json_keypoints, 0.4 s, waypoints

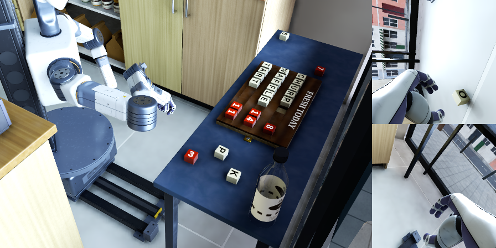R 430 -205 494, 0 0 -100, 92 -38 0, 42, tips 15 18 125, 24 75 125, 6 76 125, -10 40 66, -21 39 59. L 437 220 90, 58 28 -76, -44 90 0, 42, tips 14 -18 124, 23 -75 125, 7 -75 125, -10 -40 66, -21 -39 60. Base. Camera 108 -1379 1588, 25 68 -69, 95 -32 3
{"right": {"points": [429.8, -204.3, 614.3, 400.7, -192.7, 494.4, 458.4, -216.4, 494.3], "thumb": [14.8, 18.2, 124.6], "index": [24.1, 75.5, 125.5], "middle": [6.2, 75.7, 125.0], "ring": [-10.0, 40.1, 65.9], "little": [-21.2, 39.5, 59.2]}, "left": {"points": [367.7, 186.1, 181.7, 423.6, 247.9, 90.0, 451.1, 192.5, 90.3], "thumb": [14.4, -18.3, 123.9], "index": [23.3, -75.2, 125.3], "middle": [6.6, -75.1, 125.0], "ring": [-9.5, -40.4, 66.1], "little": [-21.0, -38.8, 59.9]}, "base": [0.0, 0.0, 0.000]}

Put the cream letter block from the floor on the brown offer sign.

{"right": {"points": [429.9, -204.3, 613.9, 400.7, -192.6, 493.9, 458.5, -216.4, 493.8], "thumb": [14.8, 18.3, 124.6], "index": [24.1, 75.9, 125.4], "middle": [6.3, 75.9, 125.4], "ring": [-10.0, 40.1, 65.8], "little": [-20.9, 39.5, 59.3]}, "left": {"points": [365.3, 190.1, 166.8, 424.1, 252.1, 77.0, 450.7, 196.0, 77.2], "thumb": [14.5, -18.4, 123.9], "index": [23.3, -75.9, 125.3], "ring": [-9.6, -40.5, 65.6], "little": [-21.3, -39.2, 59.6]}, "base": [0.1, -0.1, 0.000]}
